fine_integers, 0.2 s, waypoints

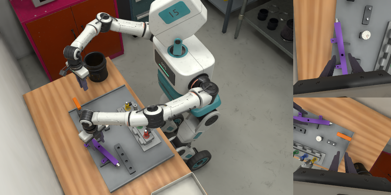R 545 -173 219, 0 0 -100, 30 -95 0, 19. L 606 106 83, 0 0 -100, -95 -32 0, 50. Base. Camera 652 873 1464, -24 -53 -81, -88 47 -5
54458,-17322,21911,-31029,-4819,-26,1947,60633,10551,8295,25498,-18311,2,5039,0,0,0

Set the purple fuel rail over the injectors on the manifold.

54461,-17325,21907,-31057,-4787,-36,1947,60523,10429,5703,25452,-18377,6,5039,-1,-1,-1
